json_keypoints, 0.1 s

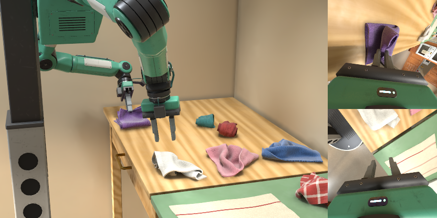R 291 -347 327, 13 -1 -99, 93 -36 13, 40. L 321 356 196, 0 -67 -74, 0 -74 67, 11. Base. Camera -76 -1675 846, 25 92 -30, 96 -26 0
{"right": {"points": [275.3, -345.4, 446.3, 263.6, -335.9, 323.5, 319.1, -357.3, 331.2]}, "left": {"points": [320.0, 436.9, 284.7, 320.6, 344.7, 206.3, 320.6, 368.0, 185.2]}, "base": [0.0, 0.0, 0.000]}

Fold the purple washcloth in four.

{"right": {"points": [275.4, -345.9, 446.2, 263.6, -336.3, 323.4, 319.1, -357.7, 331.1]}, "left": {"points": [320.0, 447.3, 271.7, 320.8, 353.8, 195.1, 320.8, 374.5, 175.3]}}
